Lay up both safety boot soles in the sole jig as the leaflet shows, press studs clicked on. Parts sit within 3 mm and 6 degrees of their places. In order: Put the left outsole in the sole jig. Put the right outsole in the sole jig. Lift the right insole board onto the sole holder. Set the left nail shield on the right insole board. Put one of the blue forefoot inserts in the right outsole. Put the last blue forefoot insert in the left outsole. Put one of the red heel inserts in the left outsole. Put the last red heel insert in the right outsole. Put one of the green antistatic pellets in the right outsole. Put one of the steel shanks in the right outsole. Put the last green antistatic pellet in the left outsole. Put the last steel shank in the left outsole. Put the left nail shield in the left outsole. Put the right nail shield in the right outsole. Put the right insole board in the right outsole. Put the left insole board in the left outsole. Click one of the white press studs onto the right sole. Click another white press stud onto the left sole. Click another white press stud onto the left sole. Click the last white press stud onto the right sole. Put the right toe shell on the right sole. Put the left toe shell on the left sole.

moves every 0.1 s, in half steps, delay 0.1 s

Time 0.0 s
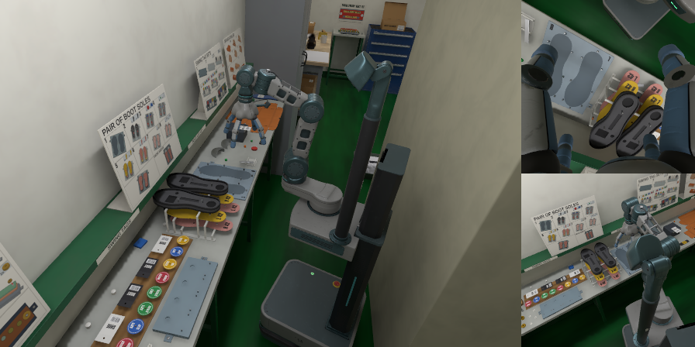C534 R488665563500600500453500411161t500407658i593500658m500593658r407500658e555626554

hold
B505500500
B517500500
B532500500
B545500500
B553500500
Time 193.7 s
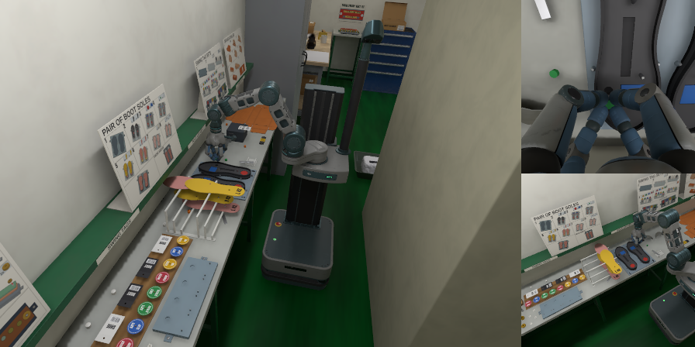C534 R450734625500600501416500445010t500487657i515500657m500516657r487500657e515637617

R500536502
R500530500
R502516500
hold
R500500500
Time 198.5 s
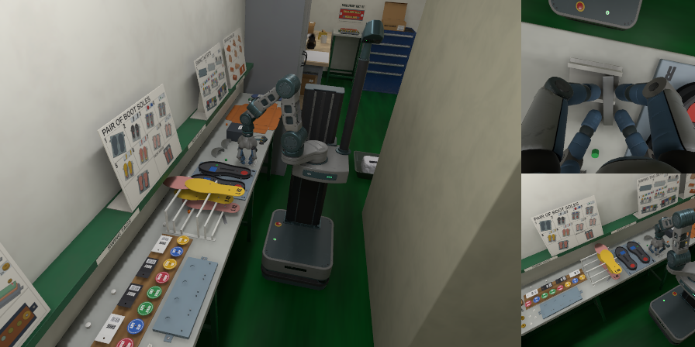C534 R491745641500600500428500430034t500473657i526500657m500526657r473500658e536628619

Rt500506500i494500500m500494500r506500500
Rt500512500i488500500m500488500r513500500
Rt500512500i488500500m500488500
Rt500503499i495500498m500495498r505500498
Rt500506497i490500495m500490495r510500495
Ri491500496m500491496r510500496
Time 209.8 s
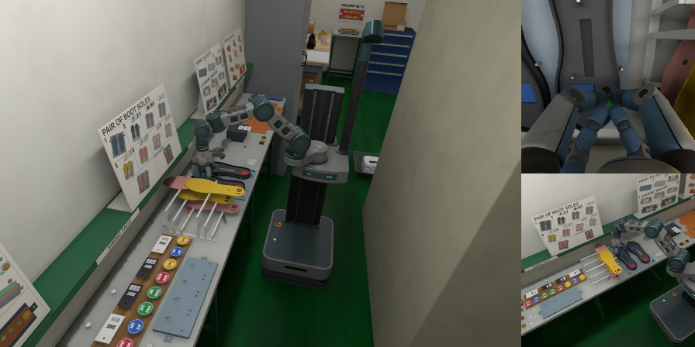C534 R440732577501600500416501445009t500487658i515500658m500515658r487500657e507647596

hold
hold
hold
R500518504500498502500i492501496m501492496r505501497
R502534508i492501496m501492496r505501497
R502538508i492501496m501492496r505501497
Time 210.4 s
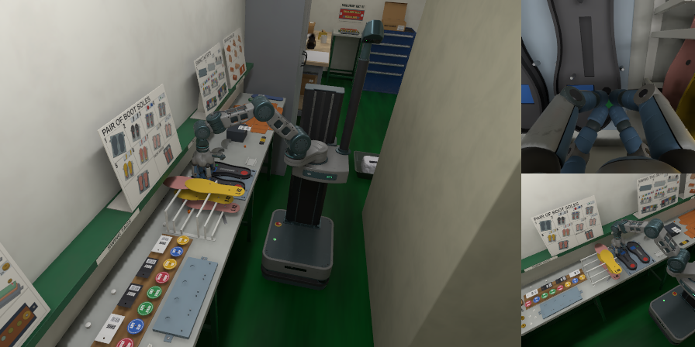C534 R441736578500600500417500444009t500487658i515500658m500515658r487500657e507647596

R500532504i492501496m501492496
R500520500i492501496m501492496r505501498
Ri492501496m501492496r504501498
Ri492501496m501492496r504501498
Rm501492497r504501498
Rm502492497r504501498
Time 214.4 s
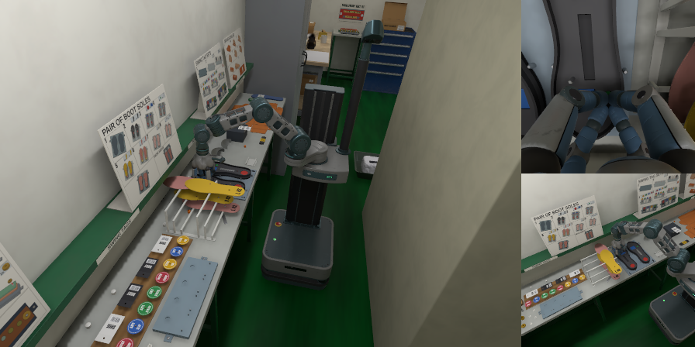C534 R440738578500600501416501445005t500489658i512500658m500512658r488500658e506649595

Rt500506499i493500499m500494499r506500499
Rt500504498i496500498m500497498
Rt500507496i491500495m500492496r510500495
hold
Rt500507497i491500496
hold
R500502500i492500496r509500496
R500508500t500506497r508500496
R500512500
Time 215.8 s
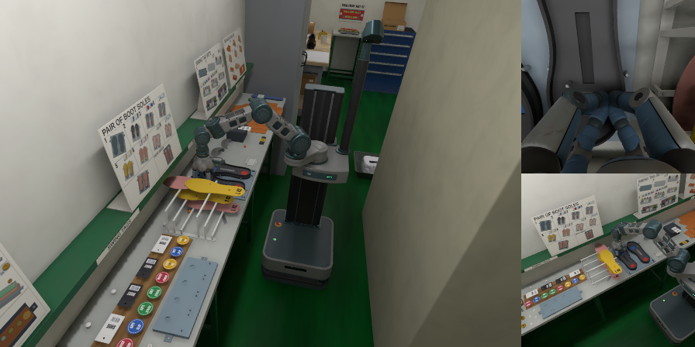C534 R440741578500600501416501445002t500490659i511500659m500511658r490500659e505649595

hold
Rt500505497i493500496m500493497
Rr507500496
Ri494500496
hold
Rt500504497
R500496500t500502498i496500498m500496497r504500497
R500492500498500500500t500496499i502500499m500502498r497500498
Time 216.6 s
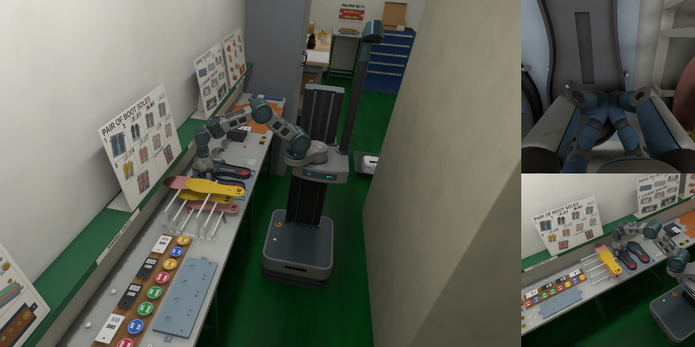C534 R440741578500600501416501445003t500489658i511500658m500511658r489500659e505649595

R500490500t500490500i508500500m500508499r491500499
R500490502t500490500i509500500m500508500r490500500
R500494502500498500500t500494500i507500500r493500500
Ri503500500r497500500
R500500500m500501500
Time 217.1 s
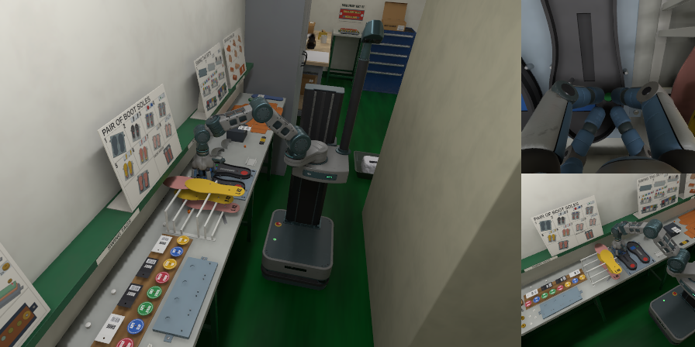C534 R440739578500600500417500445021t500479657i520500658m500519658r479500658e505649596

Rt500501500i499500500r501500500
hold
hold
Rt500501500r501500500
Rm500499500
Rt500501500i499500500r501500500
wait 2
R500476500t500491500i509500500m500509500r492500500
R500446500t500479500i521500500m500521500r480500500
R500410500t500471500i531500500m500531500r469500500
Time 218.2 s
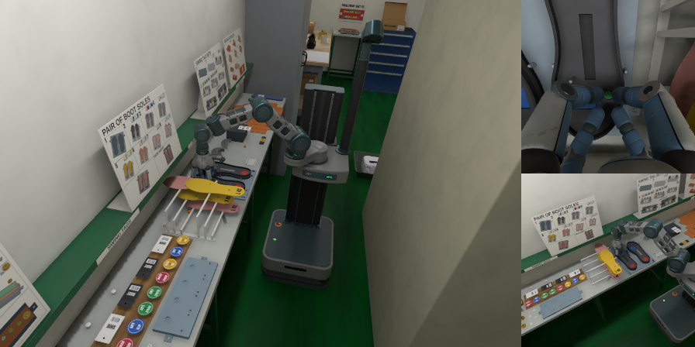C534 R440734578500600500417500445035t500472657i527500658m500526658r474500658e507647596

R502388500t500465500i537500500m500537500r463500500
R508386494500504500500t500463500i539500500m500539500r461500500
R517398481500508502500t500462499i539500499m500540499r460500499
R536426456498514502500t500472500i531500499m500531499r469500499
R555450435498520504500t500484500i522500499m500522499r478500499
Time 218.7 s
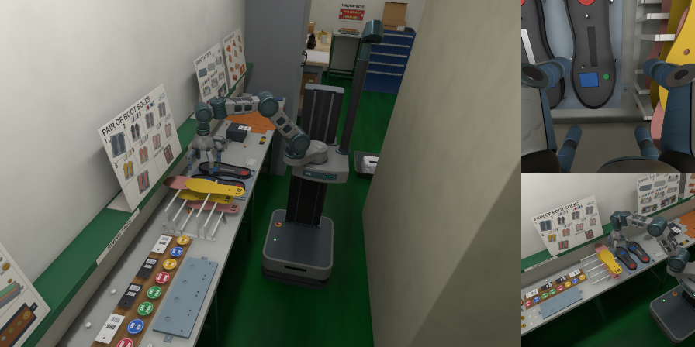C534 R444708574498600499414498449148t500416658i582500658m500582658r418500658e513641596

R570476418498526506500t500491500m500511499r489500499
R581490406498530508500
R587498399498534508500
R589500397498534508500
R589500397498534508500
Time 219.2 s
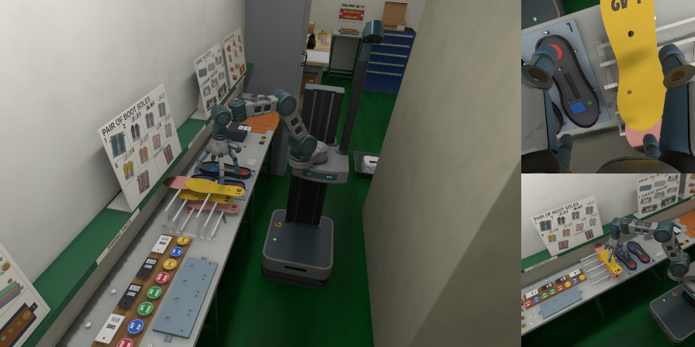C534 R464705550491600499404491475161t500407658i594500658m500593658r407500657e533635585

R589500395499534510500
R589500395499534510500
R589500397498534508500
R585508402498532508500
R577522410500528508500
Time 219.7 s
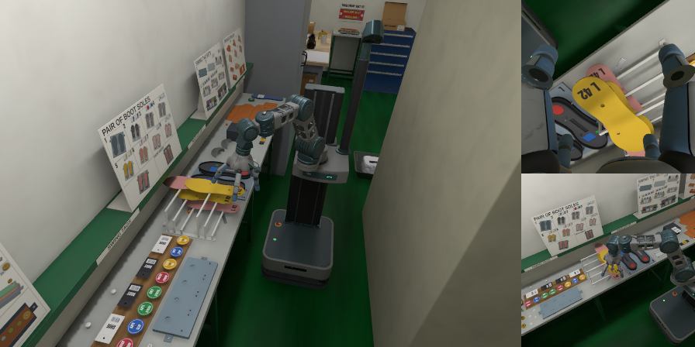C534 R486705523483599502402483506161t500407658i594500658m500593658r407500657e548636571

R562550425500522506500
R547578444498518506500
R526604469
R511618487
R502622498500500500500
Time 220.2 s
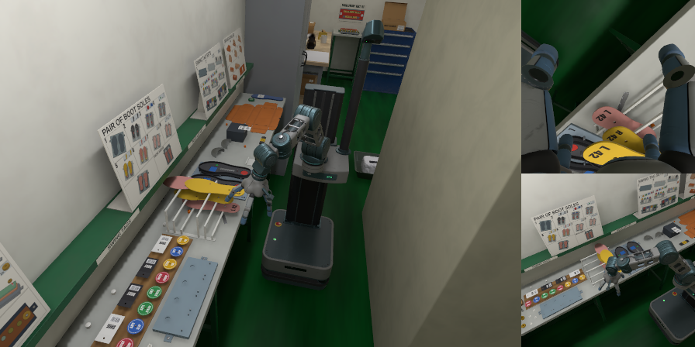C534 R497726510479598504404479519161t500407658i594500658m500593658r407500657e553641560

R500614500
R500586500
R498554502
R498524504
R500508502
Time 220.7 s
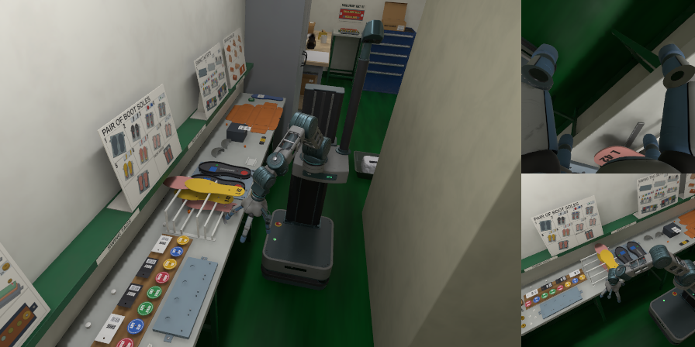C534 R497746510479598505404479520161t500407658i593500658m500593658r407500657e549647556

hold
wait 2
R490508505
R482518509
R477524511
R477524511
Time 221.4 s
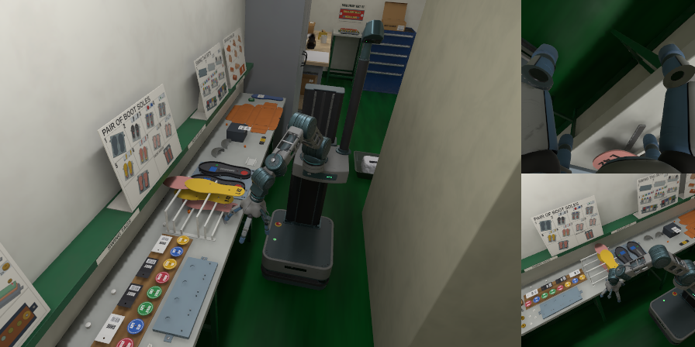C534 R495748511480598504404479519161t500407658i593500658m500593658r407500657e547648556

R482520507
R490516503
R496512500
R500508500
R500504500
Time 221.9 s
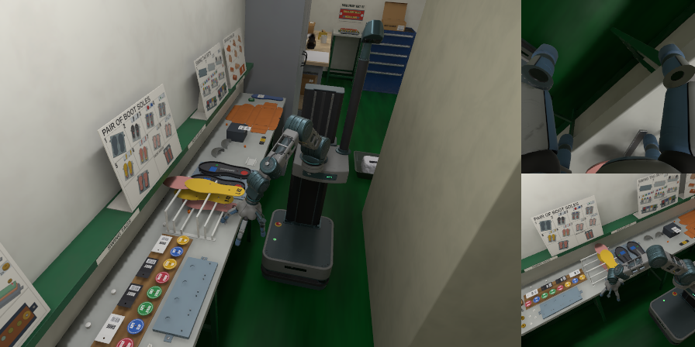C534 R491753513479598504404479519161t500407658i593500658m500594657r407500657e544650555

hold
hold
R500496500m500498501
R502492500
R502496500
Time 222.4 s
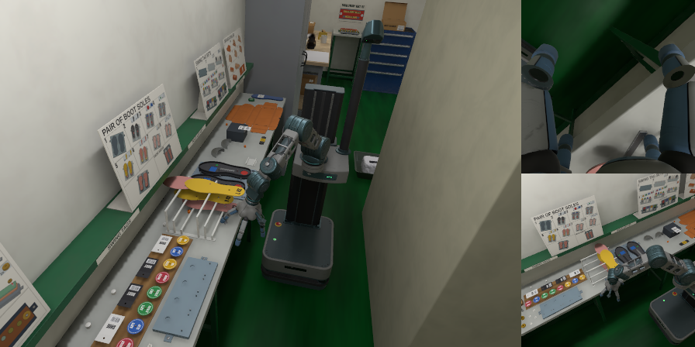C534 R491752513479598504404479519161t500407658i593500658m500593658r407500657e545650555

R504504502
R504508500
R504508498m500500499
R508506492500500498500m500499500
R513504485
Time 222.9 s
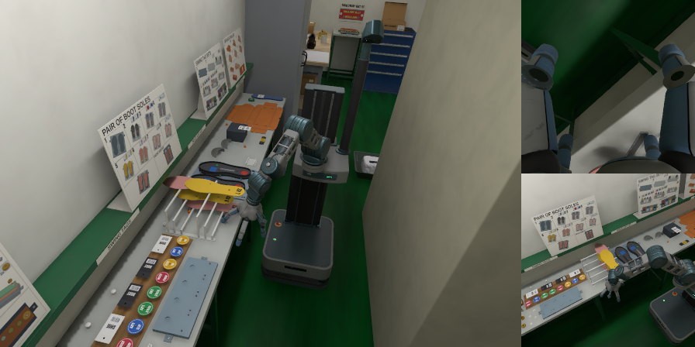C534 R493753512479598504404479520161t500407658i593500658m500596656r407500657e545650555

R517502479m500496502
R515500479
R511500485m500496502
R508500492
R504500494m500496502
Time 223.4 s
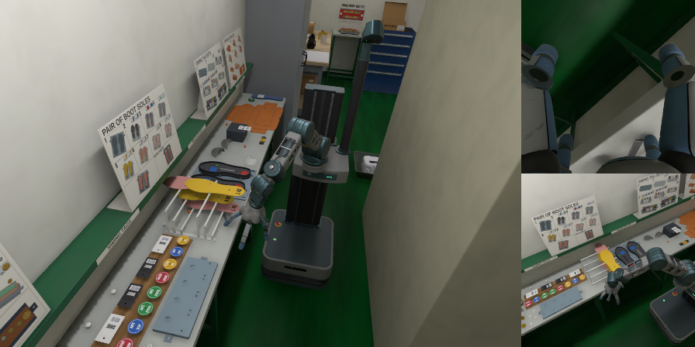C534 R496753508480598504404479520161t500407658i593500658m500594657r407500657e547651553

hold
hold
hold
R492500504
R486498509m500496501
R483498515m500497501
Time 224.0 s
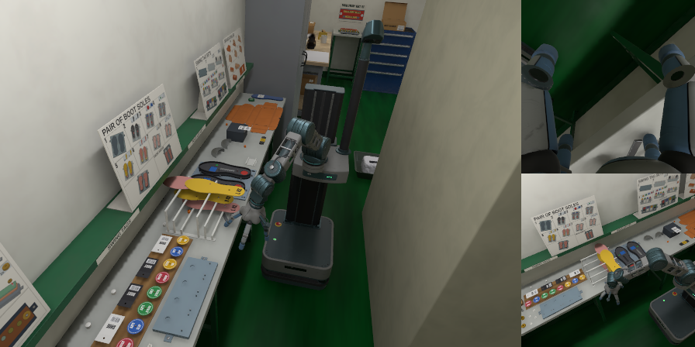C534 R495753508479598504404479519161t500407658i593500658m500591658r407500657e546651553

R485500519
R495502518500502500500
R507504516500502502500m500501500
R521508513500500506500
R531510514502500508500
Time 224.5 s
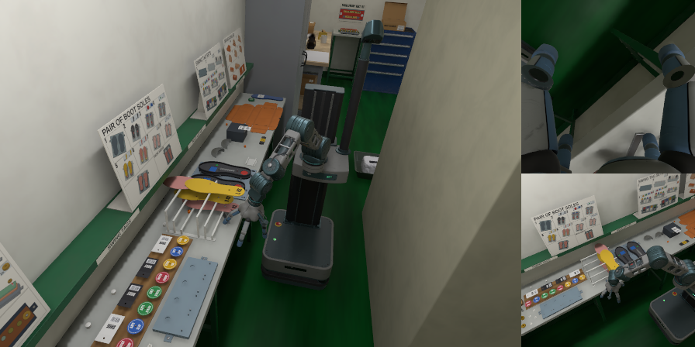C534 R495753512477597504405477520161t500407658i593500658m500593658r407500657e547649555

R533510516503500510500
R531512518503500512500
R527516523503500516500
R523518525505500520500
R519518527505500522500m500497501
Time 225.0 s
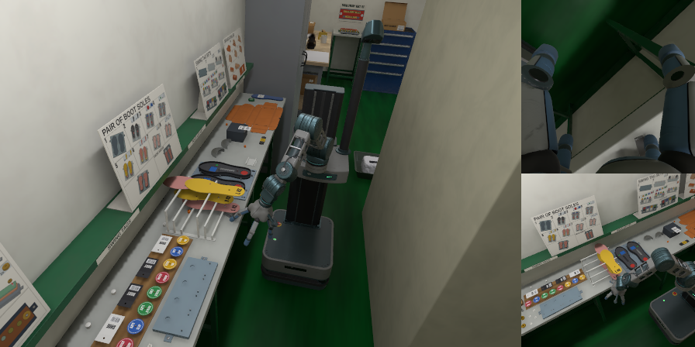C534 R502757518465593507409464519161t500407658i593500658m500594657r407500657e556647554

R517516525505500520500
R515508515503502514500m500496501
R514502505
R516492495500500498500
R524484493500500492500
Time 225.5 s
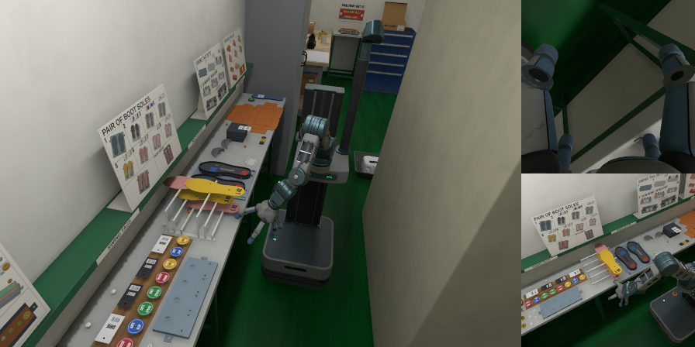C534 R506758521456589509413455518161t500407658i593500658m500591658r407500657e562647552

R536476492497500486500m500501500
R544472494495500480500
R544470498495500478500
R540472500497500478500m500501500
R530480500497500484500
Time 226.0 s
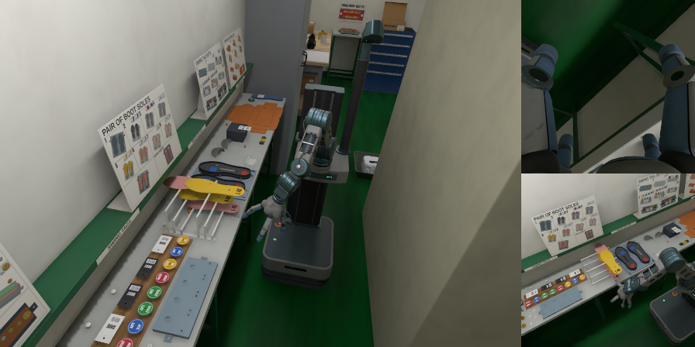C534 R517751519470595506407470519161t500407658i593500658m500593658r407500657e565640559

R518488499499500488500
R508494500500500494500
hold
hold
hold
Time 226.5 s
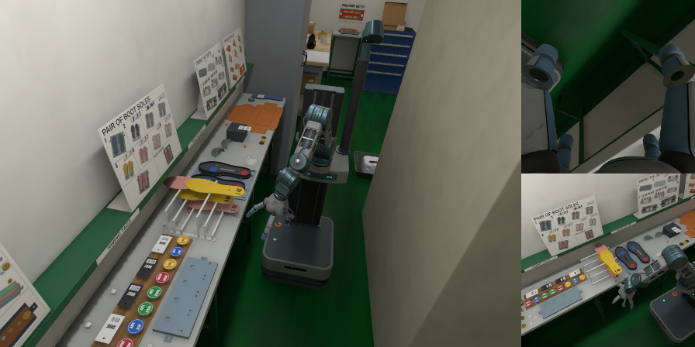C534 R519750519475597505405474519161t500407658i593500658m500593658r407500657e565639560

Rt500483491i515500492m500515492r484500492
Rt500473483i518500490m500518490r482500490
Rt500474483i518500490m500518490r482500490
Rt500482486i517500488m500517488r483500488
Ri514500489m500515488r483500487
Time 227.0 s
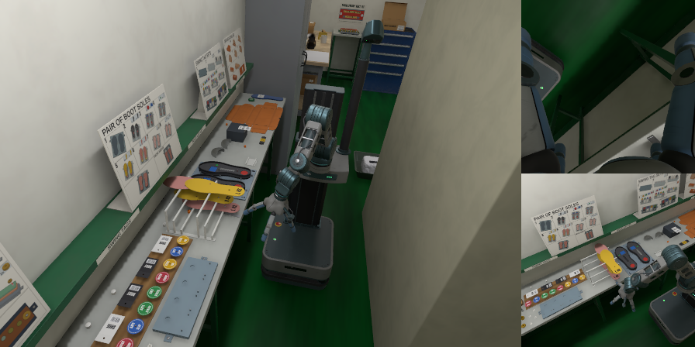C534 R519750519475597505405474519161t500377639i614500647m500613647r387500646e565639560

Ri511500491m500513489r487500489
Ri508500493
hold
hold
R502520508502500508500i502500498
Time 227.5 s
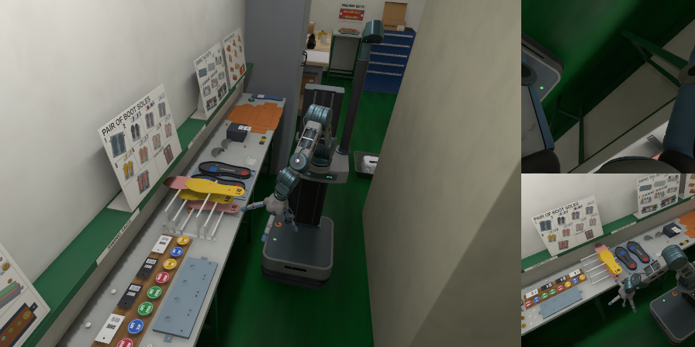C534 R519750519475597505405474519161t500374636i626500636m500626636r375500636e565639560

R507540516503500520500
R507562526506500532500
R504572534508500540500i501500499
R490574539508500542500
R480568539508500542500
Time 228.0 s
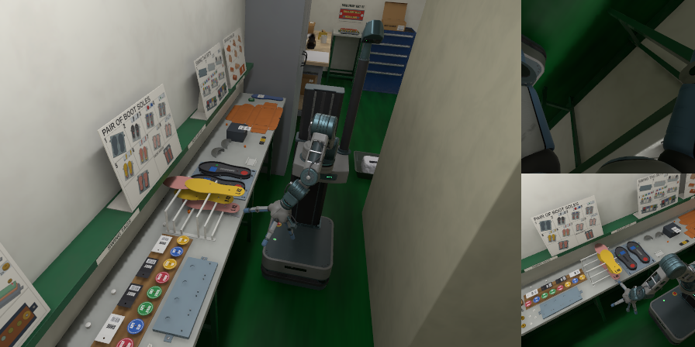C534 R518765526451586510415450518161t500374636i627500635m500626636r375500636e571648549

R478550533506500532500
R485532523505498522500
R493516512
hold
R498500500500500502500
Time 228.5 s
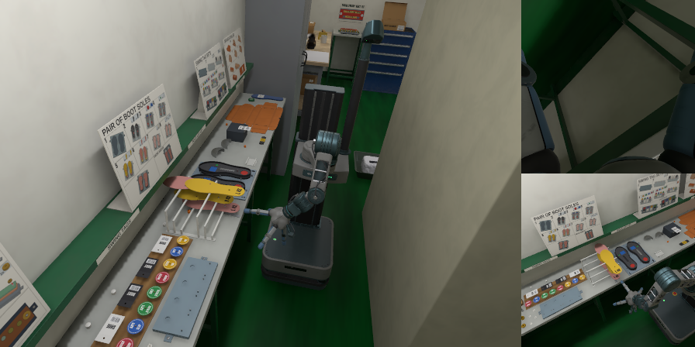C534 R515772531437577513425436515161t500374636i628500635m500626636r375500636e574658541

hold
R500500500
R494502502
R484502505500500502500
R470502506500500504500
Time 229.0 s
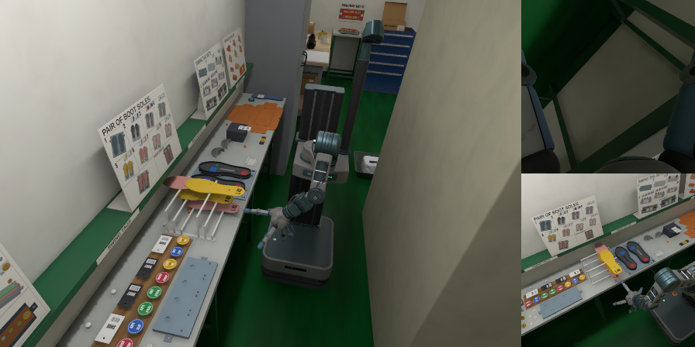C534 R513772532436576513426435515161t500374636i628500635m500626636r375500636e573659541

R456502508500500504500
R448502511500500504500
R447502513
R450502509
R454502506
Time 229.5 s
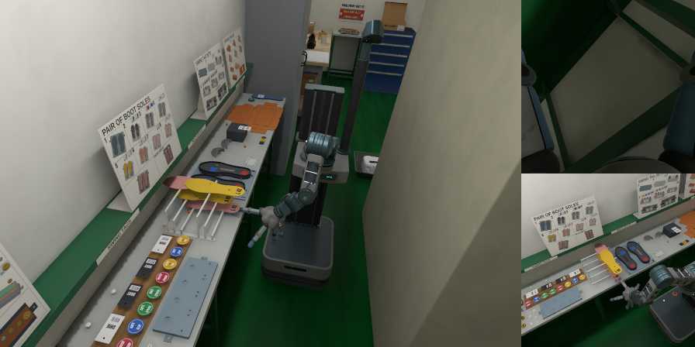C534 R501773534434574513427433515161t500374636i628500635m500626636r375500636e564661541

R462504502
R476504495
R485502485
R493500474
R494500466
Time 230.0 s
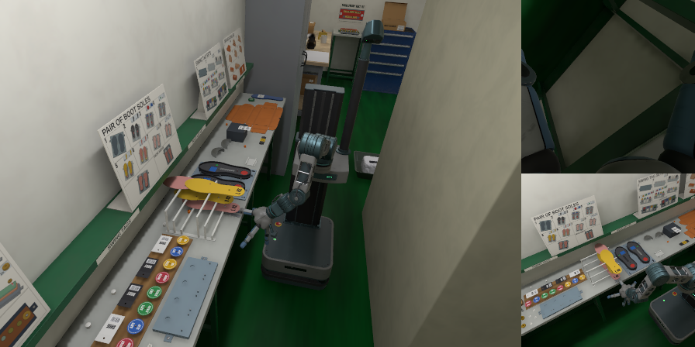C534 R495774532434574513427433515161t500374636i628500635m500626636r375500636e559663541

R494500462
R494500460
R494500458
R496500458500500500500m500499501
R496500458m500499500
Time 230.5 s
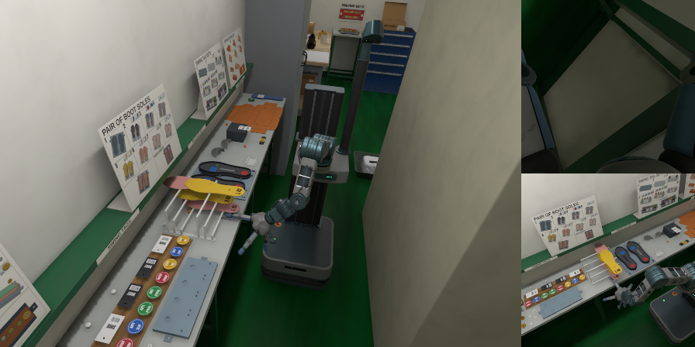C534 R493774521434574513427433515161t500374636i628500635m500626636r375500636e560667539

R494500458m500499501
R494500458
R496502458m500501499
R496500458m500501499
R496498466
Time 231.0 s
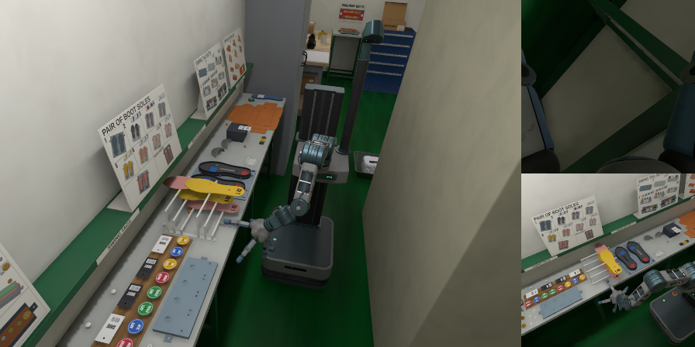C534 R492774511434574514428433515161t500374636i628500635m500626636r375500636e561672536

R501494478500500498500
R508488492500500496500
R516480497498500492500
R526468499495500484500
R534456496495500476500
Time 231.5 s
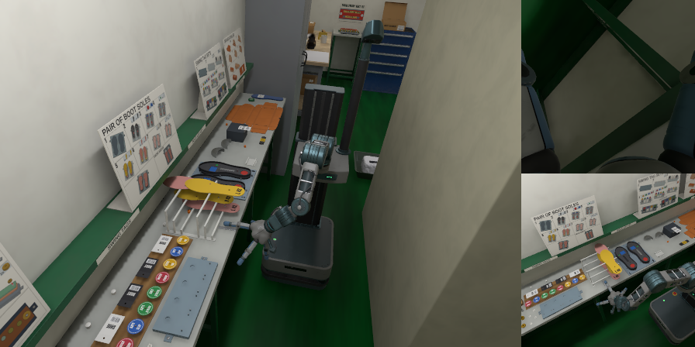C534 R495770507439578512424438516161t500374636i628500635m500626636r375500636e561668537

R536448494494500470500
R532446494494500468500
R524442495494500464500
R516436493492500460500
R508434494492500460500
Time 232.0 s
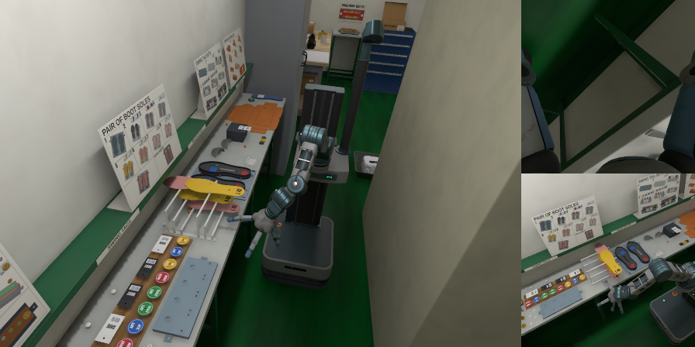C534 R503756505463593507409463519161t500374636i628500635m500626636r375500636e558652548

R504438496492502462500
R504450496494502468500
R502466498497500478500
R500482500499500488500
R500494500500500494500
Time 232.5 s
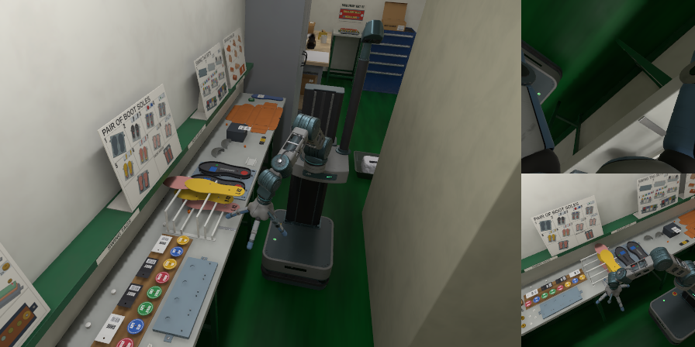C534 R505745504485599503403485520161t500374636i628500635m500626636r375500636e552647554

hold
R500500500
hold
R498496500t500522515i471500519m500470519r529500518
R494476500500496498500t500545522i454500523m500455522r544500521
R488450503500490498500
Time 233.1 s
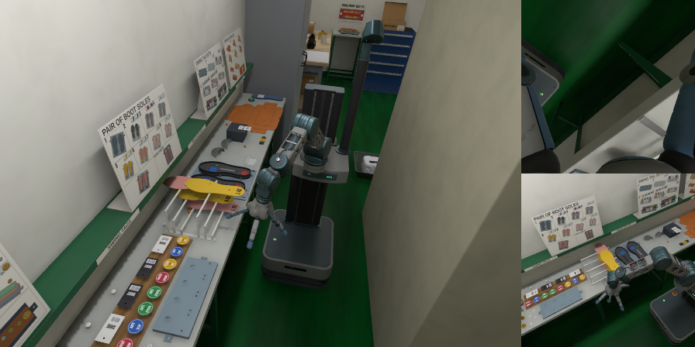C534 R505744504486599503403486520161t500386645i615500645m500613646r387500646e551647555

R478416503500480498500t500526507i474500507m500475507r526500507
R470394506502472496500t500515501i484500501m500484501r516500501
R458396506502462494500t500512500i487500500m500487500r513500500
R446416509502454492500t500512500i487500500m500488500r512500500
R436450509503446490500t500512500i487500500m500488500r513500500
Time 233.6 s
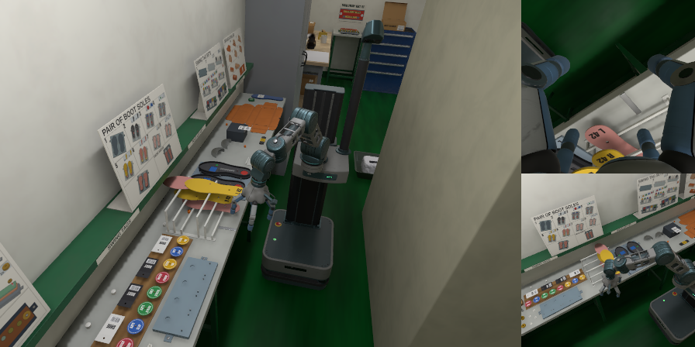C534 R497721505489599500401489495127t500428657i574500657m500573657r427500657e546643561

R432480509503440488500t500512500i487500500m500487500r513500500
R432498507503438488500t500512500i487500500m500488500r512500500
R436502507501444490500t500512500i487500500m500488500r512500500
R452502506502458494500t500512500i488500500m500488500r512500500
R468500506500474496500t500512500i488500500m500488500r512500500
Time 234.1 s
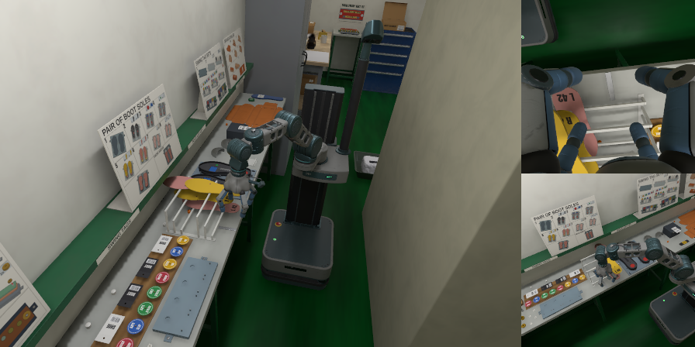C534 R481717508499600500415499447091t500447658i555500657m500556657r445500657e529651562

R486500503500486498500t500512500i488500500m500488500r512500500
Rt500512500i488500500m500488500r512500500
Rt500512500i488500500m500488500r512500500
Rt500512500i488500500m500488500r512500500
Rt500512500i488500500m500488500r512500500
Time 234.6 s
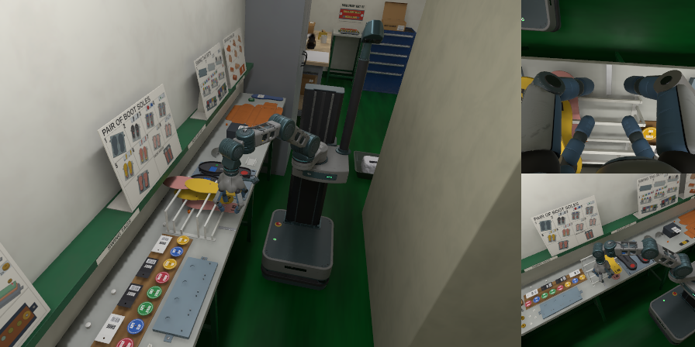C534 R478717508500600500420500440054t500466658i538500657m500538658r462500657e527653562

Rt500505500i489500500m500488500r511500500
Rt500504500i495500500m500495500r505500500
Ri495500500m500495500r504500500
Rt500508497i491500496m500491496r509500496
Rt500504498i495500498m500495498r505500498
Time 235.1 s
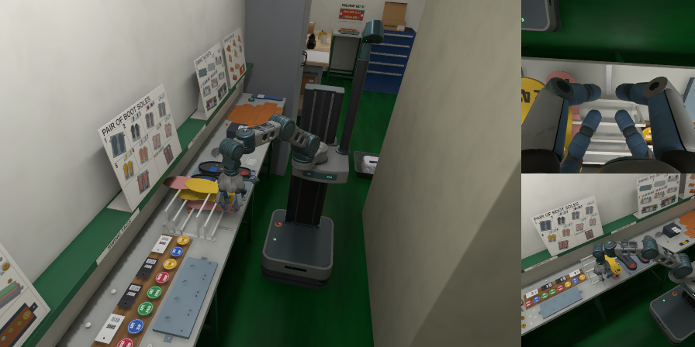C534 R478717508500600500420500440032t500475658i526500657m500526658r474500657e527653562

Rt500499501i500500501m500500501r500500501
Rt500496502m500503502
hold
hold
R500516498
R500534498
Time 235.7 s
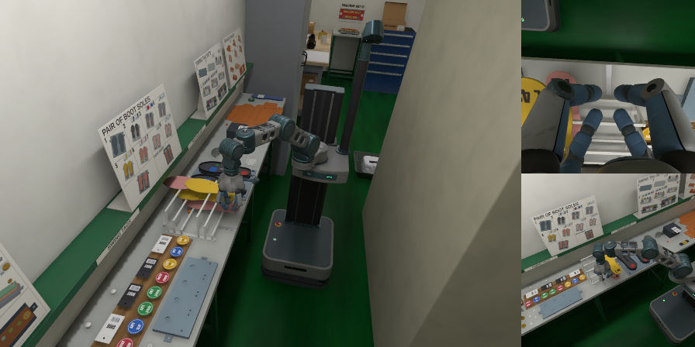C534 R478718508500600500420500440030t500475658i524500658m500524657r475500658e527653562

R500556500
R500568500
R500574502
R500570500
R500552500
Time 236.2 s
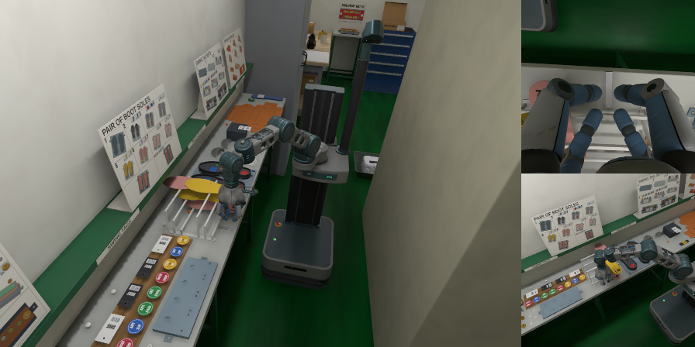C534 R478735508500600500420500440030t500475658i524500658m500524657r475500658e526655560

R500534500
R500516500
hold
hold
hold
R500518500500502500500
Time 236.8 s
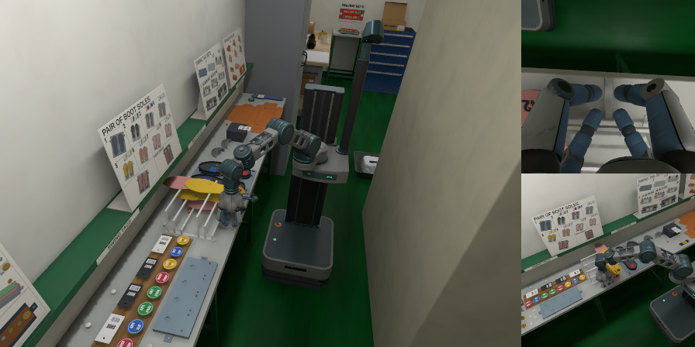C534 R478739508500600500420500440030t500475658i524500658m500524657r475500658e526656560

R500536498
R500542498
R500534498
R500518500
R500506500
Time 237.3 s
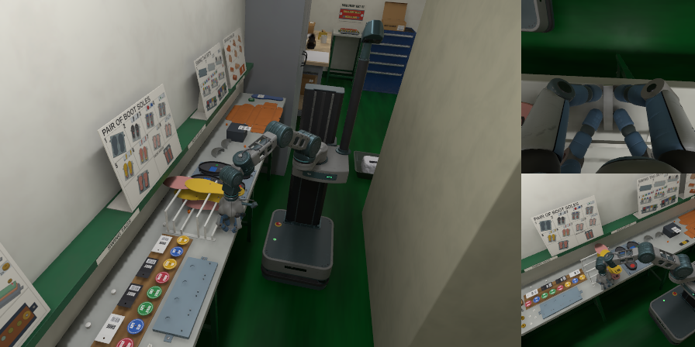C534 R478747508500600500419500441030t500475658i524500658m500524657r476500658e525659558

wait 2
Rt500511500i489500500m500489500r511500500
Rt500503499i495500498m500496499r505500498
Rt500506497i491500496m500491496r510500496
Rt500506497i491500496m500492496r509500496
Rt500506499
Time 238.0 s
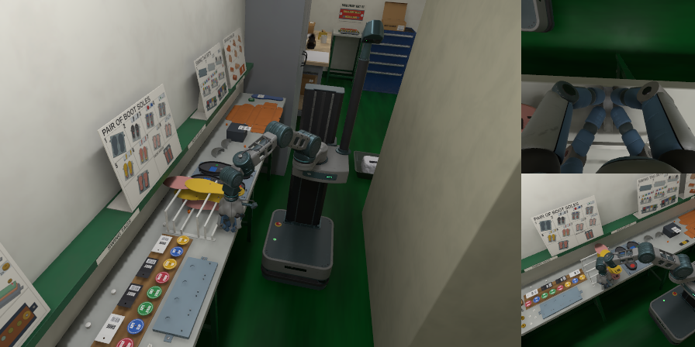C534 R478748508500600500420500441016t500482656i516500655m500516655r484500655e525659558

hold
hold
hold
R500500500
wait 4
R510488497
R520472497
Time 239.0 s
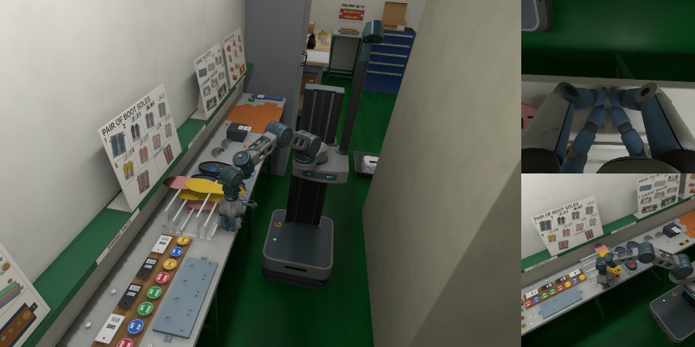C534 R478747508500600500419500441014t500484657i515500656m500516656r484500656e525659558

R532454494
R536442496
R534424500
R530408506
R525400513
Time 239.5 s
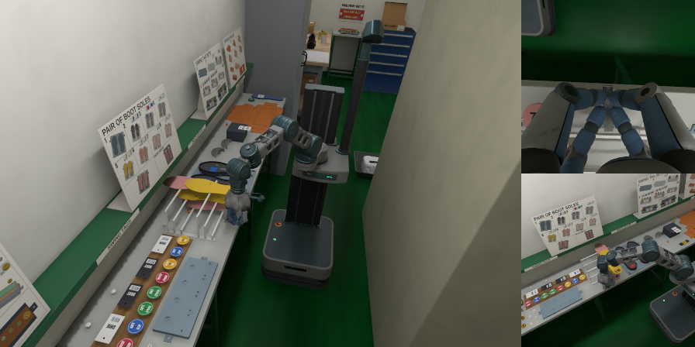C534 R486732507500600499420499441014t500484657i515500656m500516656r484500656e533649561

R519406521
R508422542
R495440564500502498500
R482464585500504496500
R473484596
